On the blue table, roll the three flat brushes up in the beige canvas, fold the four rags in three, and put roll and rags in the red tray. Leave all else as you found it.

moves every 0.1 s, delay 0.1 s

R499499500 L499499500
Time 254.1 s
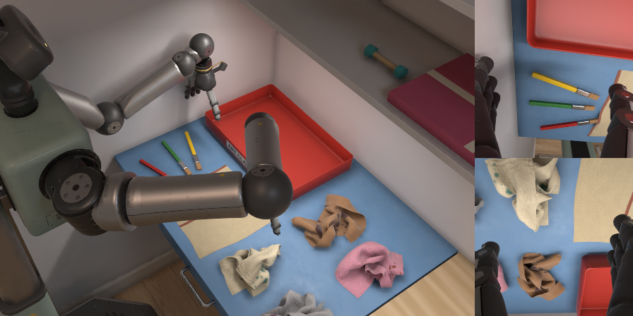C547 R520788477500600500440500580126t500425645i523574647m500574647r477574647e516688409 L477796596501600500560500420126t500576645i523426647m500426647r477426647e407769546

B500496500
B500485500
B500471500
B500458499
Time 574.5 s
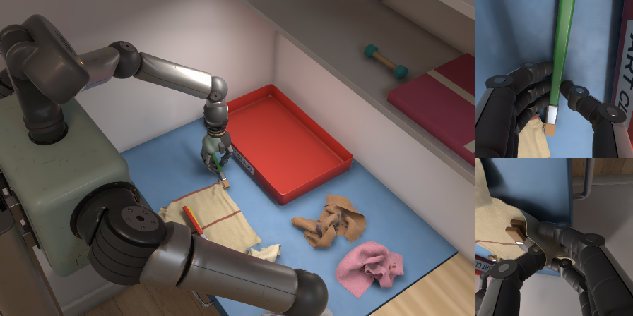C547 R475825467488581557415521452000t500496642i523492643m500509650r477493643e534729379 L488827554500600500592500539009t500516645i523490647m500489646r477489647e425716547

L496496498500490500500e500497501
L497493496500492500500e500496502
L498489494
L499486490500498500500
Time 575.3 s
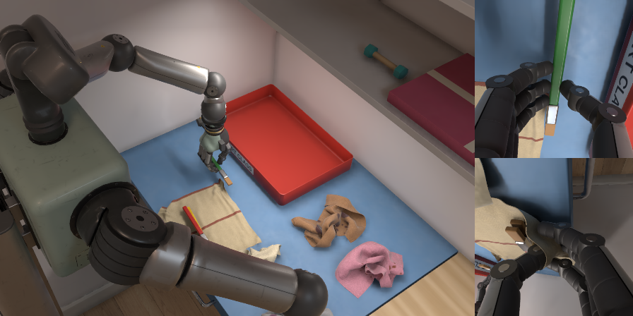C547 R475825467488581557415521452000t500496642i523492643m500509650r477493643e534729379 L487818547500600500586500552009t500516645i523490647m500489646r477489647e421712550

L499495481
L499498478
L499500475
L499500472
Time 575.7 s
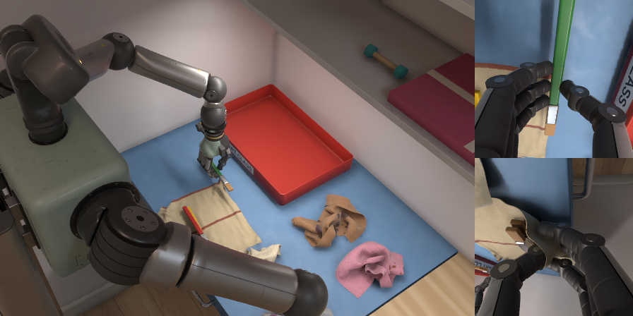C547 R475825467488581557415521452000t500496642i523492643m500509650r477493643e534729379 L487817538500600500585500552009t500516645i523490647m500489646r477489647e422712550

L499500469500501500500
L499501467
L499501467
L498501468500501500500
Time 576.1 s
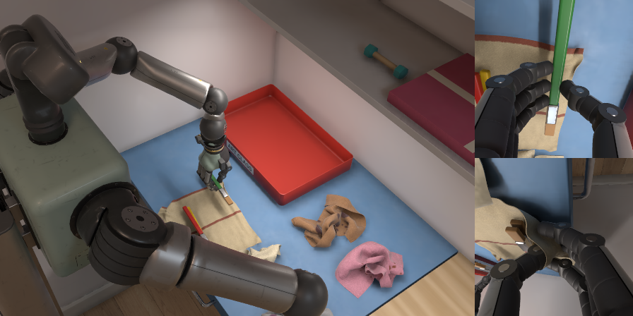C547 R475825467488581557415521452000t500496642i523492643m500509650r477493643e534729379 L488818524500600500586500551009t500516645i523490647m500489646r477489647e425714547

L498501468
L498502470
L498502472500501500500
L496502474
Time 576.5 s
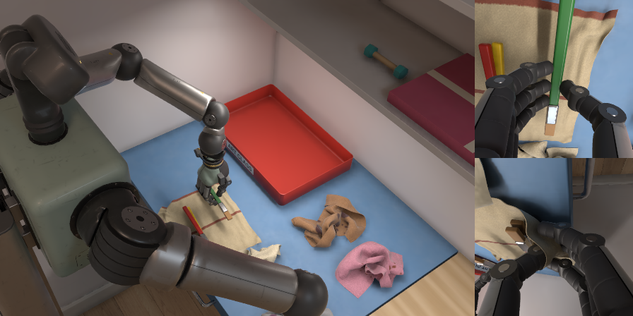C547 R475825466488581557415521452000t500496642i523492643m500509650r477493643e534729379 L487819511500600500587500550009t500516645i523490647m500489646r477489647e428717544

L495503476500501500500
L494505477500502500500
L494507478
L494509481500501500500
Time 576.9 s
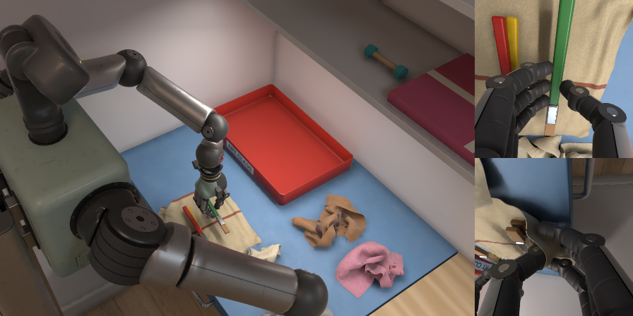C547 R475825466488581557415521452000t500496642i523492643m500509650r477493643e534729379 L485821501500600500588500548009t500516645i523490647m500489646r477489647e431720541

L495509484500502500500
L496508490
L497507495
L498507498
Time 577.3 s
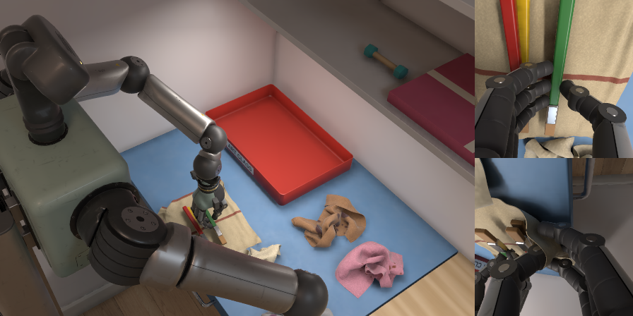C547 R475825466488581557415521452000t500496642i523492643m500509650r477493643e534729379 L484825496500600500588500547009t500516645i523490647m500489646r477489647e432723539

L499506499
L499504500
L499503501
hold
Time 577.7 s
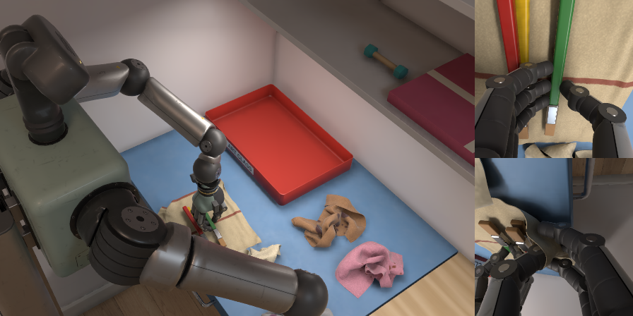C547 R475825466488581557415521452000t500496642i523492643m500509650r477493643e534729379 L484827496500600500588500547009t500516645i523490647m500489646r477489647e432725539

hold
Lt500491497i500505499
L500500500t500496498i500502499m500502499r500503499
L501500500t500501500i500500499m500499500r500499500
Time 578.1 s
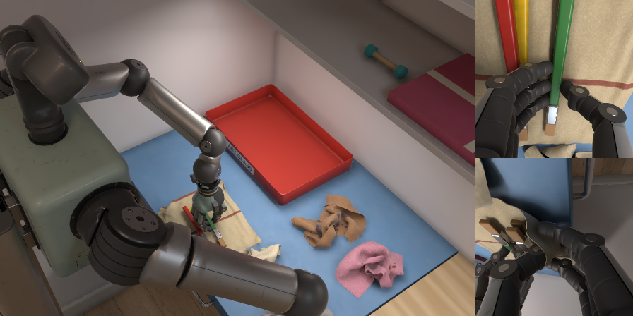C547 R475825466488581557415521452000t500496642i523492643m500509650r477493643e534729379 L484828496500600500588500547009t500516645i523490648m500489646r477489647e432725538

L501500500i500500499
L501499501i500499500m500499500r500499500
L501499501t500501500i500499500m500499500r500499500
Lt500502500i500498500m500498500r500498500
